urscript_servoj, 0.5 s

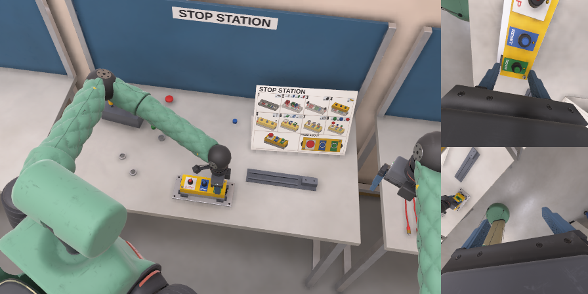R joints 129 75 -97 107 -71 116 -145, 605 -533 647, 0 0 -100, 0 -100 0, 110. L joints 77 31 -102 115 -108 78 25, 616 5 91, 0 0 -100, 88 47 0, 59. Torso joints 838. Base. Camera 1 -429 1525, 45 31 -84, 59 -80 2
servoj([2.2450, 1.3112, -1.6918, 1.8608, -1.2391, 2.0199, -2.5265]) # right
rq_move(0) # right
servoj([1.3519, 0.5479, -1.7727, 2.0002, -1.8884, 1.3609, 0.4291]) # left
rq_move(118) # left
set_torso([0.838])
set_base([0.000, 0.000, 0.0000])

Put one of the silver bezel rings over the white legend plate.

servoj([1.3769, 0.7338, -1.7992, 2.1460, -1.9035, 1.3495, 0.4070]) # left
rq_move(148) # left
set_base([0.000, 0.000, 0.0003])
